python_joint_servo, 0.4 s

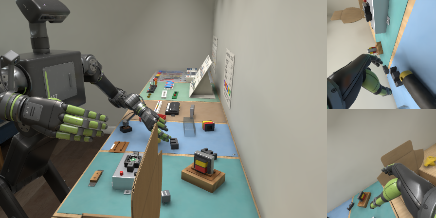R joints 14 54 22 122 -106 63 -112, 476 -307 335, 43 80 -41, 90 -42 11, 96, tips 15 -12 123, 21 106 124, 4 106 125, -13 107 122, -28 104 102. L joints 3 46 -26 132 8 -51 -28, 462 214 68, 75 36 -56, -44 90 -1, 82, tips 15 2 125, 24 -95 125, 7 -95 125, -10 -40 66, -22 -39 59. Torso joints 443. Base. Camera 853 -764 551, -36 87 -33, 92 38 0
right.servo_j([0.246, 0.934, 0.385, 2.131, -1.846, 1.107, -1.959])
right.gripper.move(0.096)
right.move_thumb(0.015, -0.012, 0.123)
right.move_index(0.021, 0.106, 0.124)
right.move_middle(0.004, 0.106, 0.125)
right.move_ring(-0.013, 0.107, 0.122)
right.move_little(-0.028, 0.104, 0.102)
left.servo_j([0.058, 0.801, -0.451, 2.298, 0.139, -0.896, -0.494])
left.gripper.move(0.082)
left.move_thumb(0.015, 0.002, 0.125)
left.move_index(0.024, -0.095, 0.125)
left.move_middle(0.007, -0.095, 0.125)
left.move_ring(-0.010, -0.040, 0.066)
left.move_little(-0.022, -0.039, 0.059)
torso.move(0.443)
base.move(0.000, 0.000, 0.000)

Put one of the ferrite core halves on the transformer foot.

right.servo_j([0.246, 0.934, 0.385, 2.131, -1.845, 1.107, -1.960])
left.servo_j([0.082, 0.791, -0.464, 2.277, 0.154, -0.925, -0.500])
left.move_thumb(0.015, 0.002, 0.124)
left.move_little(-0.021, -0.039, 0.059)
